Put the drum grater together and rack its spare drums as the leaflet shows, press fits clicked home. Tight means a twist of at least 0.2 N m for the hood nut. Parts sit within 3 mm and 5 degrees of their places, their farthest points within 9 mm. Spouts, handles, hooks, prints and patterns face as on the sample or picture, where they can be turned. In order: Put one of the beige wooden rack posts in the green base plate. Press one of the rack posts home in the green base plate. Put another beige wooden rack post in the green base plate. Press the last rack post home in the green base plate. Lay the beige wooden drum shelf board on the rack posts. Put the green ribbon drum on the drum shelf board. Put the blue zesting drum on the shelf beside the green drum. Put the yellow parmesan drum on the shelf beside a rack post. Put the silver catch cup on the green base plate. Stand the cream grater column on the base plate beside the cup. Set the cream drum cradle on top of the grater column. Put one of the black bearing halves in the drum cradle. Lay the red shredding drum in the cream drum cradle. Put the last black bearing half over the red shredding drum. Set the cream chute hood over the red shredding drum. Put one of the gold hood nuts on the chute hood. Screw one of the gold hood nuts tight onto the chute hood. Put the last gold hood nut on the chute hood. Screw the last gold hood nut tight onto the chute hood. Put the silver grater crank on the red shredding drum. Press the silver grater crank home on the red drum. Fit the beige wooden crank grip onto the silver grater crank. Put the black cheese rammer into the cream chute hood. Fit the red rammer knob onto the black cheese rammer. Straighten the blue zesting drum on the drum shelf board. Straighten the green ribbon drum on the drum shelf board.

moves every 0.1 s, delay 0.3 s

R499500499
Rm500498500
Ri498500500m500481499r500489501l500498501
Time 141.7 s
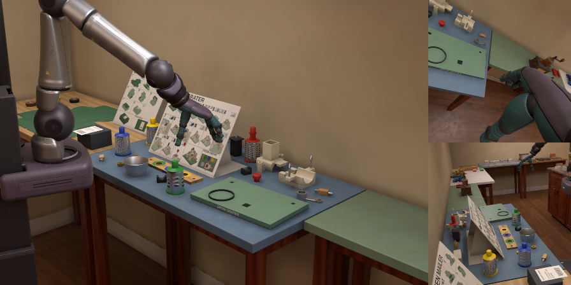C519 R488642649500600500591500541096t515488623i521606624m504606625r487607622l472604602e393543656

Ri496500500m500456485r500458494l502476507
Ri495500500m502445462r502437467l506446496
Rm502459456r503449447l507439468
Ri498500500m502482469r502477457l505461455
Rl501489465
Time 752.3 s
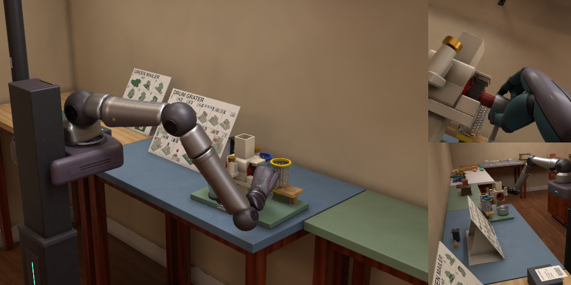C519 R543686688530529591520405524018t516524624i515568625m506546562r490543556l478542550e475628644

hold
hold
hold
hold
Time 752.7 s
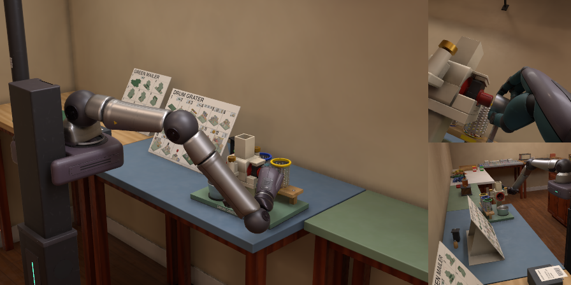C519 R544686688521529593519405525018t516524624i515568625m506546562r490543556l478542550e476632645

hold
R498499499
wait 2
R498499500499501498500
R497499500499504496500
R496499501498507494500
R494498503498509493500t500521494
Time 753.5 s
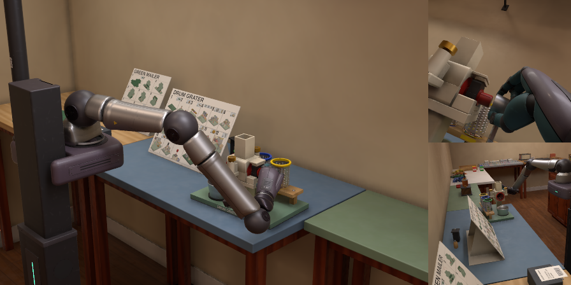C519 R544686687521529593518405525018t516524624i515568625m506546562r490543556l478542550e476632645

R492498504498508493500
R492499505
R492499505
R493499506
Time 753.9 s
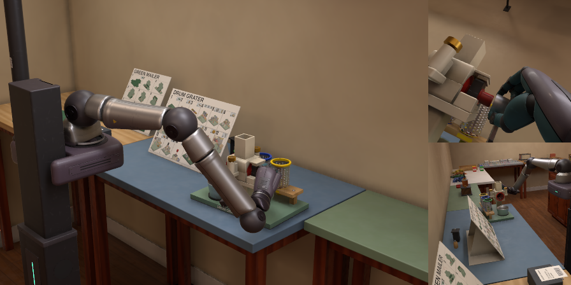C519 R543686688531529590514404526018t515524624i515568625m506546562r490543556l478542550e475628644

R498499500
hold
Rt504521495
R499499501
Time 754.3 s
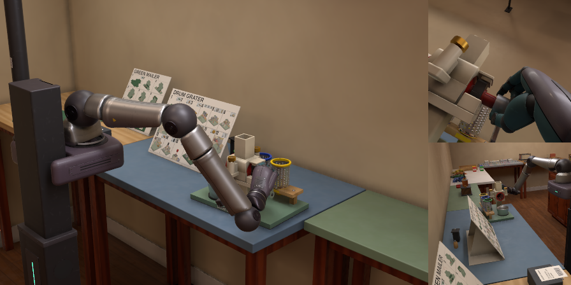C519 R542686688534529589513404526018t513524624i514568626m506546562r490543556l478542550e475626643

hold
hold
hold
R499500500
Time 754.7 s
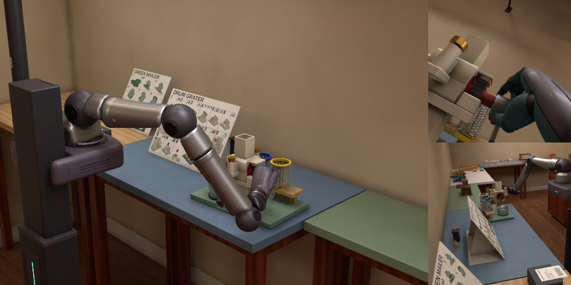C519 R543686688534529590513404526018t515524624i515568626m506546562r490543556l478542550e475626643

R500500500
R501500500
R502499500
hold
hold
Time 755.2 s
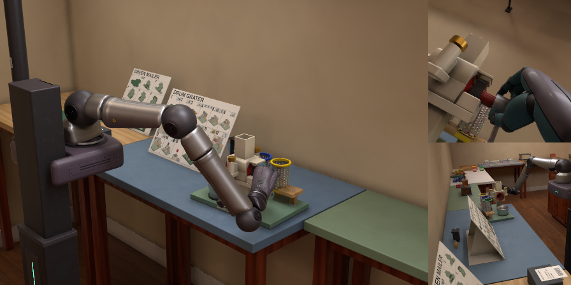C519 R543686688534529590513404526018t515524624i515568626m506546562r490543556l478542550e475627644

hold
hold
hold
R499499500
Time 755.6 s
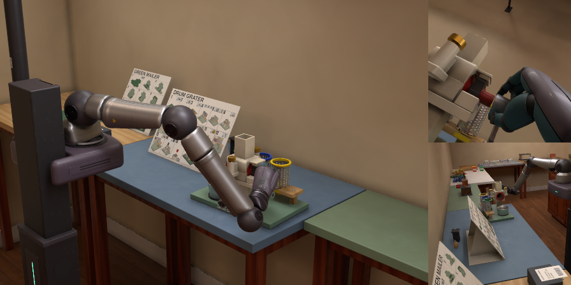C519 R544686688533529590513404526018t515524624i515568626m506546562r490543556l478542550e475627644

R499499501
hold
R498499502
R497499502
R496499502
R496499502
hold
R497499501
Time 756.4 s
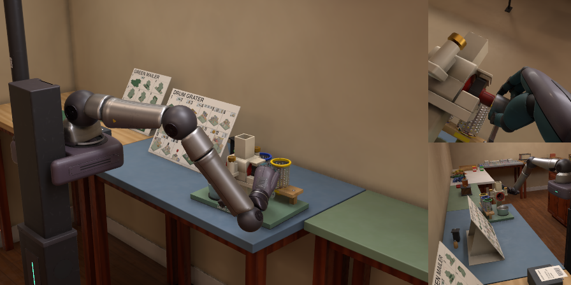C519 R543686689533529590513404526018t515524624i515568626m506546562r490543556l478542550e475627644

hold
hold
R498499500
R499499499
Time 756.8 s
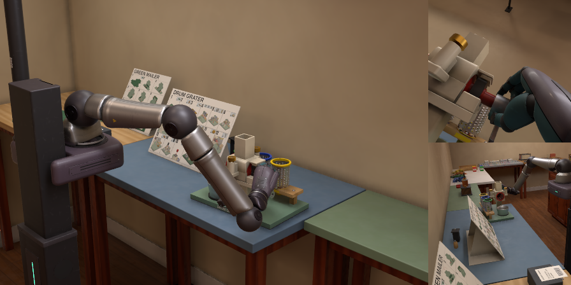C519 R543686689534529590513404526018t515524624i515568626m506546562r490543556l478542550e475627644

R500499499
R501499499
R500499500
hold
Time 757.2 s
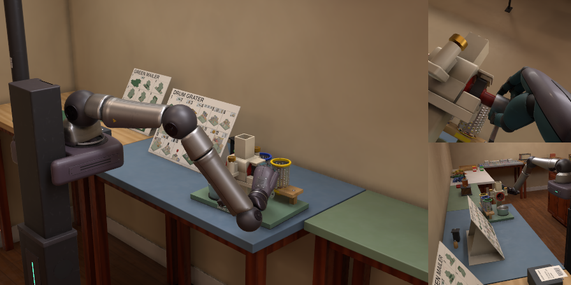C519 R543686689534529590513404526018t515524624i515568626m506546562r490543556l478542550e475627644

R498499501
R497499502
R496499503
R496499503
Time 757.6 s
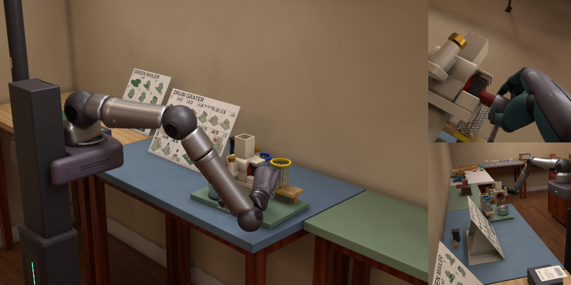C519 R544686689533529590513404526018t515524624i515568626m506546562r490543556l478542550e475627644

R496499503
hold
hold
R498498500
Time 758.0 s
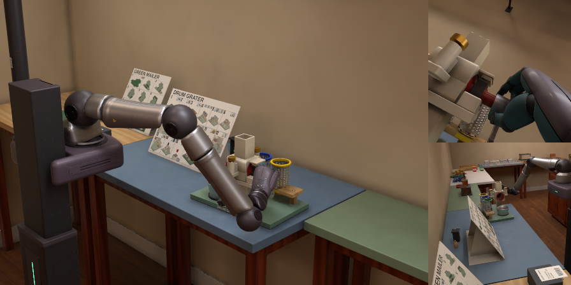C519 R543686690533529590513404526018t515524624i515568626m506546562r490543556l478542550e475627644

hold
hold
hold
R497499501499500501500
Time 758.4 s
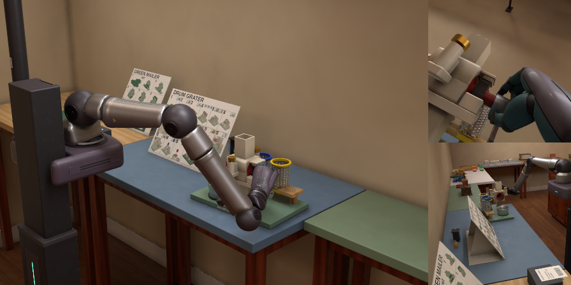C519 R542686690533529590513404526018t515524624i515568626m506546562r490543556l478542550e475626644

R496499502
R495498504498500502500
R494498504498500502500
R494498505
R494499504
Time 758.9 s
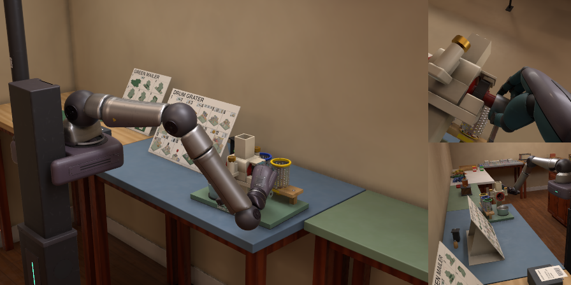C519 R542686690533530589514405527018t515524624i515568626m506546562r490543556l478542550e475625644

hold
hold
hold
Rt501516496i503484496
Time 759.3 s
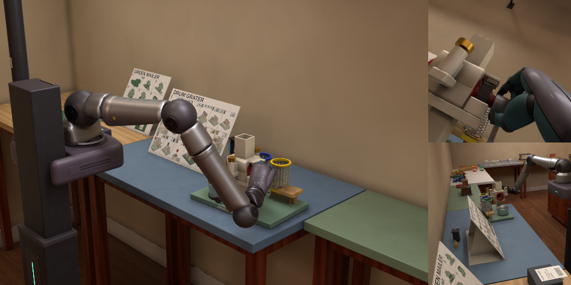C519 R540686692533532589515405528018t515524624i515568626m506546562r490543556l478542550e475623644

Rt500505499i501495499
Rt500499500i500501500
Rt500497500i500503500
Rt500496500i500505500
Rt500491500i500510500m500499505r500498503l500498504
Ri500508500m500499506r500497504l500499503
Rt500497500i500504500m500500506r500498507l501498506
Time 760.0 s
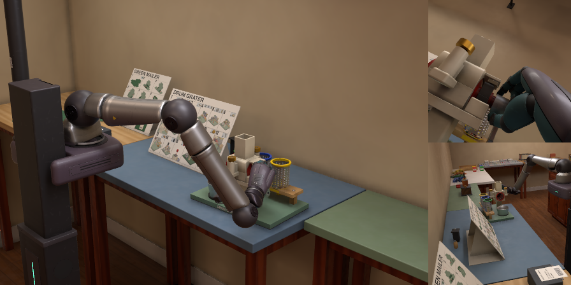C519 R540686692533532589515405528022t515521625i515570626m506546562r490543556l478542550e475623644

Rm500500506l501499503
Rm500499505r500499503l500500502
Rm500499504r500500502l500500502
Rr500500502
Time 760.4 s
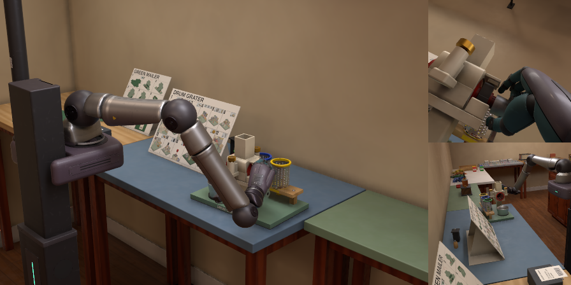C519 R540686692533532589515405528033t515514625i515579626m506545569r490540562l478540555e475623644

Rm500500501r500500502
R498498498m500500501l500500502
R496497494r500500501
R493494487l501500501
R491493482
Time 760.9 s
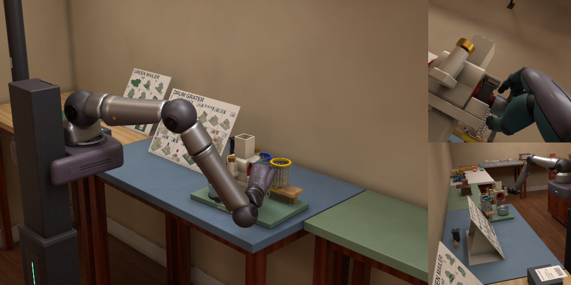C519 R540686692533532589515405528031t515515625i515578626m506544574r490540565l478540558e475623644

R490491478
R490491477
R491492480
R493493485
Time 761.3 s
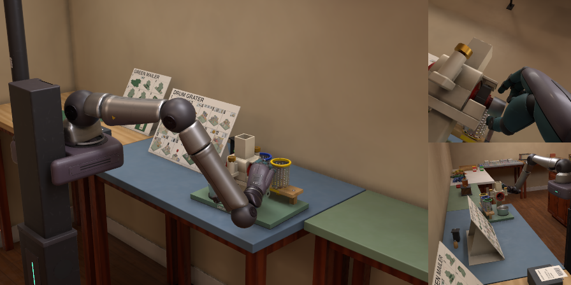C519 R539684688533532589515405528031t515515625i515578626m506544574r490540566l479540559e473621641

R495496491
hold
hold
hold
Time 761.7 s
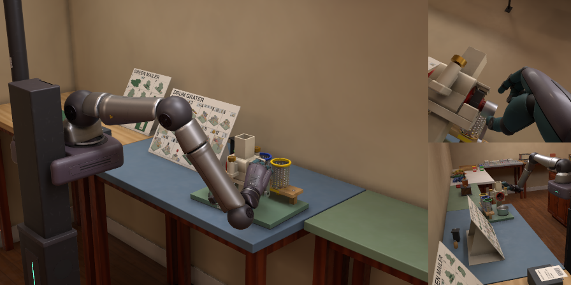C519 R536682681533532589515405528031t515515625i515578626m506544574r490540566l479540559e472619639

Ri500501500
Rt515507500i501509500m500500505r500500501
Rt542529493i503532494m498511532r499500517l500499506
Rt552551477i507548484m497553551r496527548l496506529
Rt536565461i508546479m498597529r493579546l488539544
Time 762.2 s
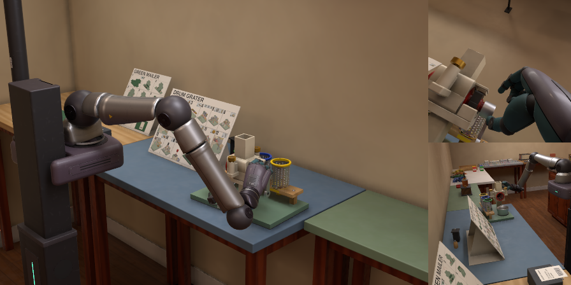C519 R536682681533532589515405528031t518516625i515581626m506543575r490540566l479540559e471619639

Rt504563455i509533478m500597494r493598515l479576523
Rt486542470r496577484l483574497
Rt489517488i503505496m501511492r500525487l493537489
Rt494501502i498493507m500492506r501503497l498509494
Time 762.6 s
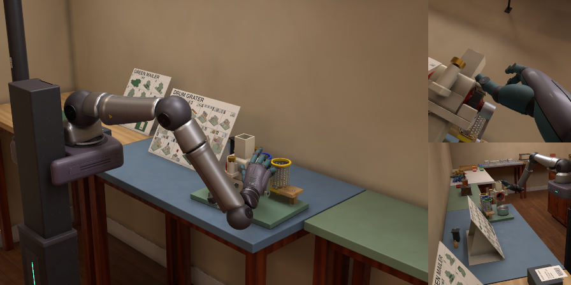C519 R536682681533532589515405528036t573583588i523635606m503633619r483610619l464575605e471619639

Rt496485511i491462525m499457520r501475514l500494505
Rt487472513i491431527m500414501r503433510l508462512
Rt476460507i495422515m502410465r506409477l517430493
Rt468458495i499448502m503442453r506431452l517434466
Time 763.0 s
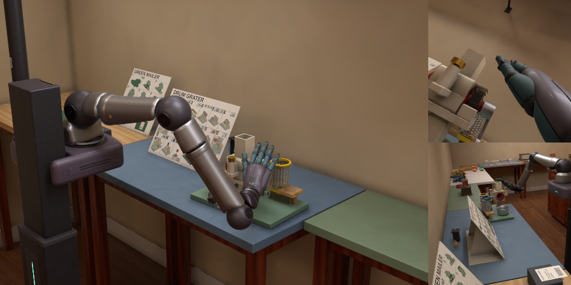C519 R536682681533532589515405528019t559597581i523629611m504634617r483632608l458614593e471619639

Rt477470493i499477497r504471453l506463457
Rt488485494i500493498
Rt494497496i500496499m500499494r500500492
Rt498498498l501501497
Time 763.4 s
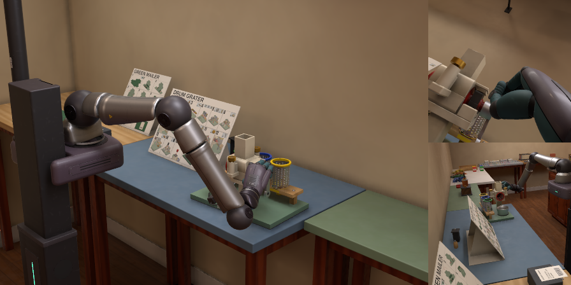C519 R536682681533532589515405528000t529550585i517553626m506544581r490540574l474538570e471619639

R499498501499500502500i500498499
R501497501499500505500t498498499
R502495501499501510500
R504494501499501515500i500499500
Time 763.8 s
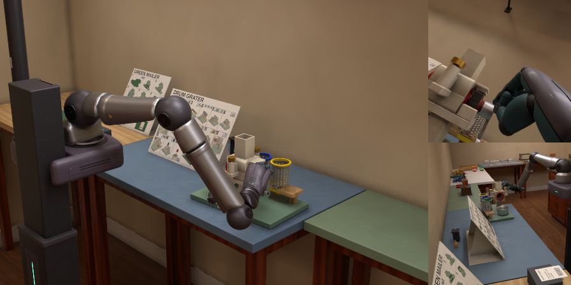C519 R536682681533532589516405528000t523545581i517549625m506543575r490540566l478539560e471619639

R505492501498501519500t499500500i500498499e501479508
R507492501498501522500i500499500
R508491501498501523500i500501500
R508491501498501524500
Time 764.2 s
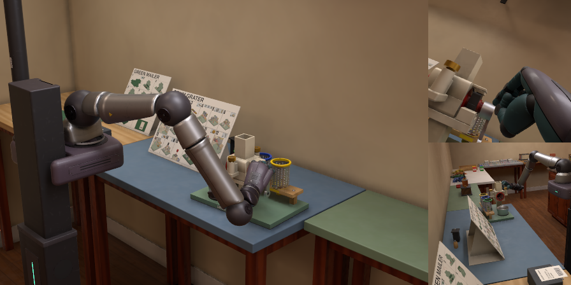C519 R537680681528537588529409529000t521544581i517547624m506543575r490540566l478539560e471614640

R507491501498501524500
R507491501498501524500i500502501
R507491501498501524500i500502501
R507491501498501523500
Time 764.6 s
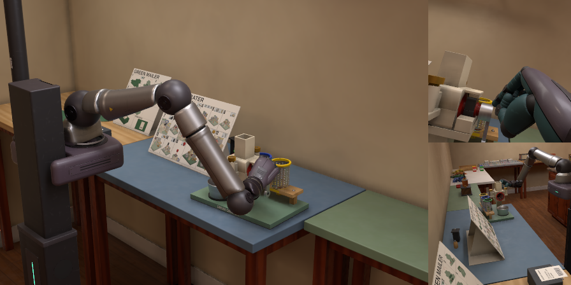C519 R540678681518545587553421531000t521544581i518546624m506543575r490540566l478539560e471607643

R507493501498501522500
R507495502498501520500
R506498501498501520500
R506500501498501520500
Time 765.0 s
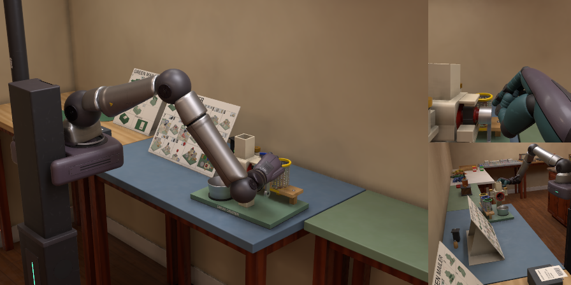C519 R542676682505550586572438532000t521544581i518548624m506543575r490540566l478539560e471600647

R506503501498500521500
R507505501498501522500
R507506501497501523500
R507507501497501523500
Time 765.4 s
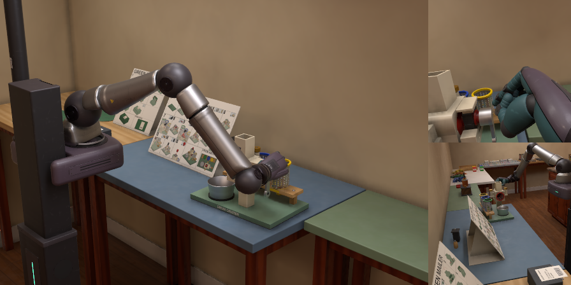C519 R544676682494552585584457532000t521544581i518548624m506543575r490540566l478539560e472598650

R507507501497501523500
R507507502498501523500
R507507501498501524500
R507507502498501524500
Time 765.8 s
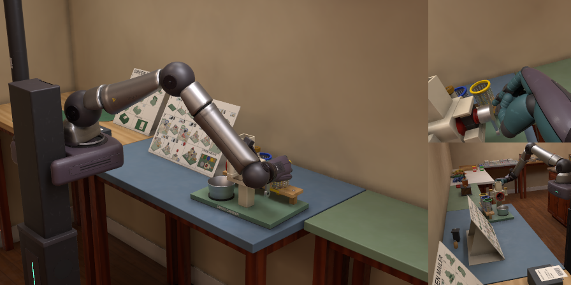C519 R546678682481551584593481532000t521544581i518548624m506543575r490540566l478539560e474599654

R506507501498501523500
R505507503498501521500
R501507504498500517500
R497507506499500513500
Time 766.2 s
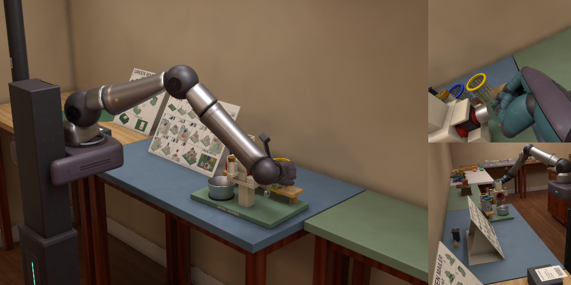C519 R549681683469545583595508531000t521544581i518548624m506543575r490540566l478539560e477602658

R495505506499500508500
R494504506e502500507
Re502500505
hold
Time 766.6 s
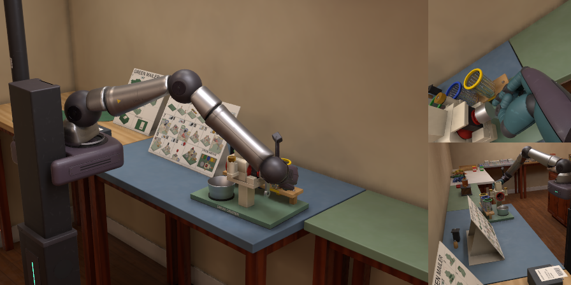C519 R549683684462541583592524531000t521544581i518548624m506543575r490540566l478539560e479605661

hold
R498499500
hold
hold
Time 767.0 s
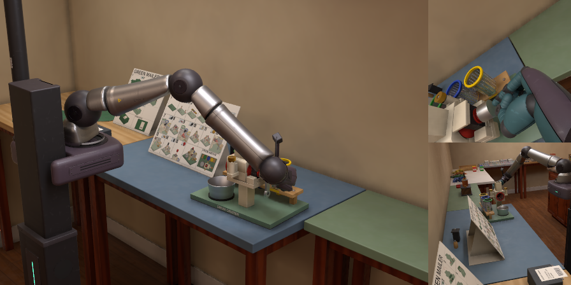C519 R548684685461540583592525531000t521544581i518548624m506543575r490540566l478539560e479605662

R497499501
R495500503
R494501505
R493502506
R493503506
R492503505
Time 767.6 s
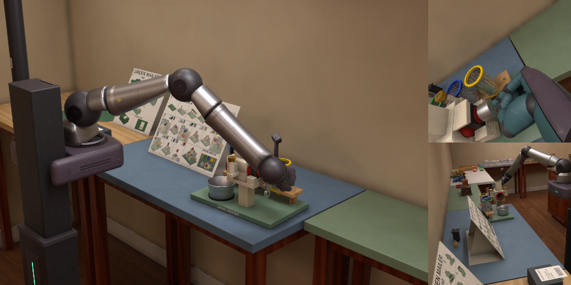C519 R547684686461541583592525531000t521544581i518548624m506543575r490540566l478539560e479604662

R492502505
R491503506i499500500
R490504508
R489505510
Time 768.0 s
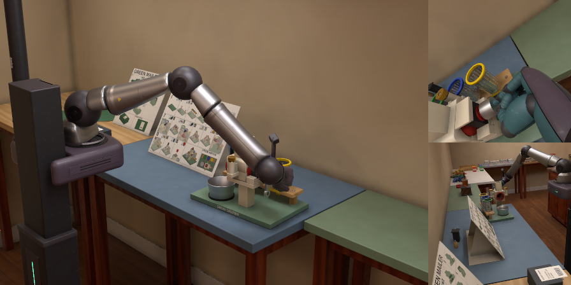C519 R545685687462541583592525530000t521544581i518548625m506543575r490540566l478539560e478603663

R488506511
R487506513
R486506514i500496499
R485507515
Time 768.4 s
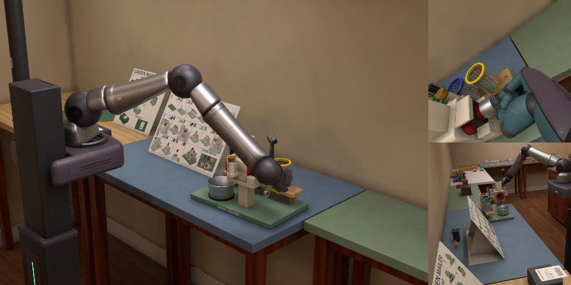C519 R545686687463541583593525529000t521544581i517550625m506543575r490540566l478539560e478601663

Ri501494498
hold
hold
R495503507
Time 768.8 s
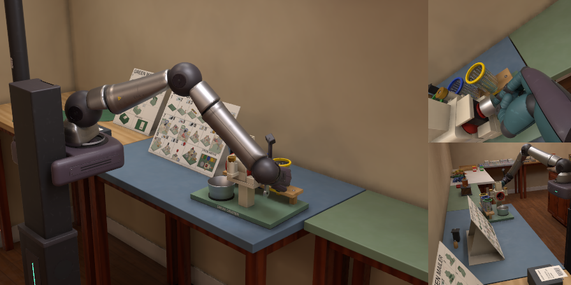C519 R544685687464541584593524528000t521544581i516553626m506543575r490540566l478539560e478600663

R502499500
R507497495i501492497
R510495492i501492497
R513492489
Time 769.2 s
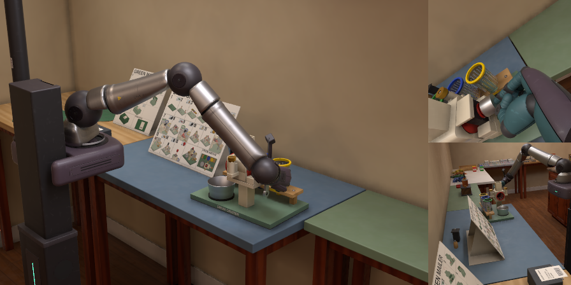C519 R545685687463541583593524529000t521544581i517552626m506543575r490540566l478539560e478601663

R513492487
R510494489i500502501
R506496492i499504502
hold
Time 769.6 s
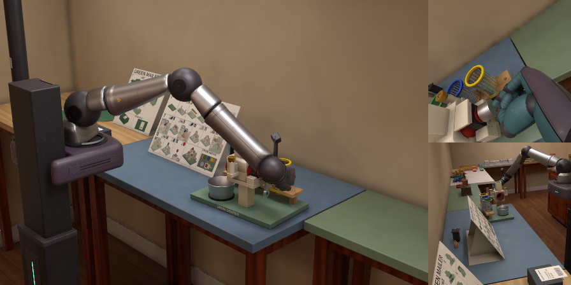C519 R548684685461541583592525531000t521544581i518544623m506543575r490540566l478539560e479605661

hold
hold
R499498500
hold
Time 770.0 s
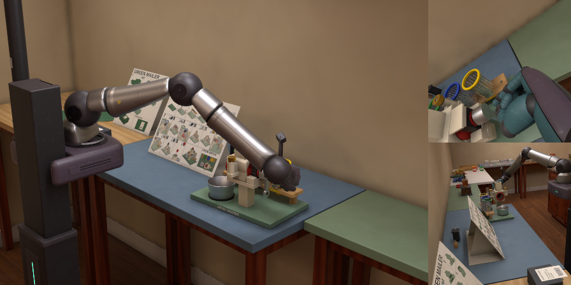C519 R550683682461541583592525531000t521544581i517547624m506543575r490540566l478539560e479607660

hold
R499499500
hold
Rt500501508i499509503m500500504
Rt498492529i500528505m499505522
Rt496468542i502545503m499528543
Rt495449533i504547498m500552543l501500500
Rt497454514i503529496m501555526
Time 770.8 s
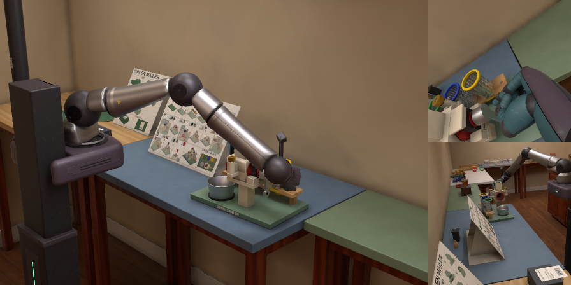C519 R551683682461541583592525531000t520544591i517557627m506543582r490540566l478539560e479607660

Rt498472500i503517496m501538507
Rt499488498i504507498m501517500
hold
hold
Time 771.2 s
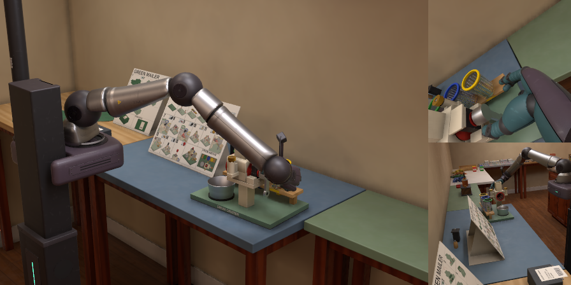C519 R550683682461541583592525531094t515493624i520602625m506600625r490540566l478539560e479607660

hold
R496494502500498499500t500505501i500495501m500493500
R492488505500496497500t500512501i500488501m500487500
R486478511500492495500t500513501i500486501m500487500
R479468516499488493500t500513500i500489500m500487500
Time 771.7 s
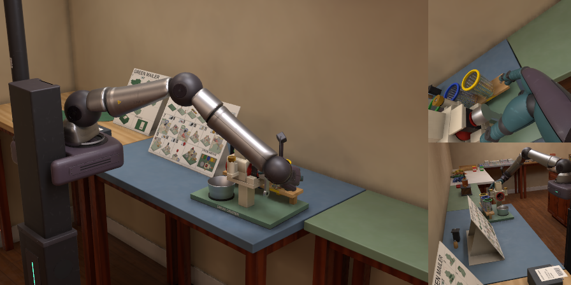C519 R550682682461541583592525531096t515489623i524605625m506605625r490540566l478539560e479607660

R474459520499484490500t500512500i500489500m500488500
R470453523498482489500t500513500i500489500m500488500e488459518
R469450524498481488500t500512500i500489500m500489500e486458520
R468449525498480488500t500503500i500499500m500499500
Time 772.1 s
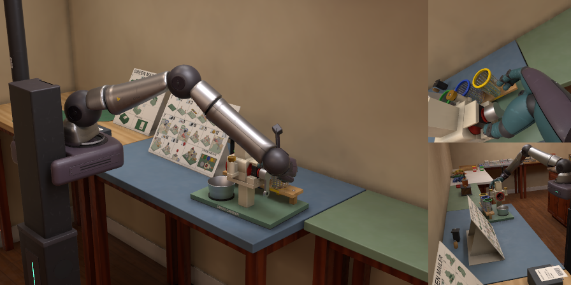C519 R545674686455544578589519541067t515505624i524588626m506587625r490540566l478539560e477599662

R468449525499480488500t501509499i500497499m500496499r500500498l501500498
R467449525499480488500t501500500i500498500m500499500r501500500l501500500
R467449525498480488500t501507499i500494499m500494499r500500499l500500499
R467450525498480488500t500499501i500498501m500499501r500500501l500500501
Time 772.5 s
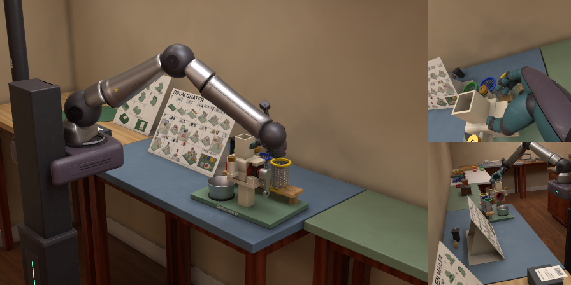C519 R535658694446553566580508559050t515515624i524581625m506580625r490540565l479539559e472585669

R468454524498481489500t500507500i500497500m500498500l500500499
R469461523499482490500t499498501i500500501m500501501l500500501
R468473524499484490500
R465484526499484490500i500501500
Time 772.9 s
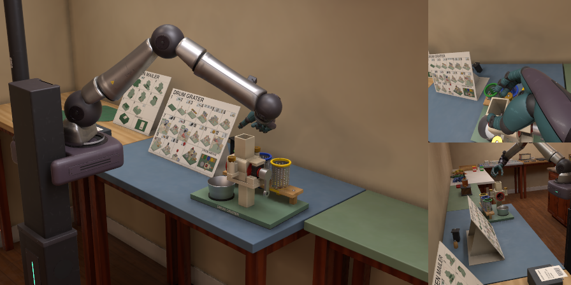C519 R524643702441562552566500575042t516519624i524576626m506576625r490540565l479539559e464572674

R459495530499483490500t500498500
R454502534498482489500e477478521
R451505537498481489500
R449506538498481488500
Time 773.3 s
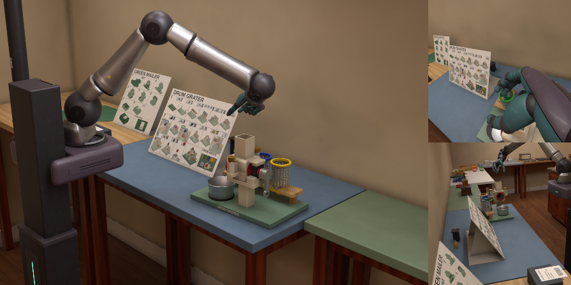C519 R514636710440569539550495586044t515518625i524576626m506576625r490540566l478539560e456564679

R451506535499482489500
R455506531499483490500
R465504524499487492500
R475503517499491494500
